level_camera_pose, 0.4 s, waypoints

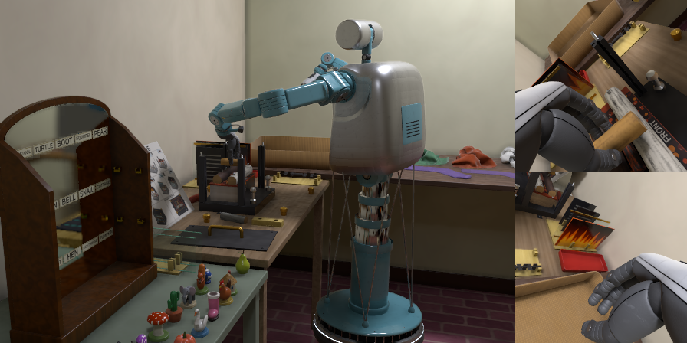R 259 292 2929, 0 100 0, -93 0 -36, 18, tips 15 30 124, 24 63 125, 6 63 125. L -97 469 2288, 0 100 0, -28 0 -96, 20, tips 15 -29 124, 24 -64 126, 7 -65 125. Base. Camera 644, 0 22 98, 100 0 0
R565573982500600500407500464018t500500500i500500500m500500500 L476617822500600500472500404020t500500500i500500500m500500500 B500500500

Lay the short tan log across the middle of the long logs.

L476618822500600500473500404006t501487496i499507498m500506498
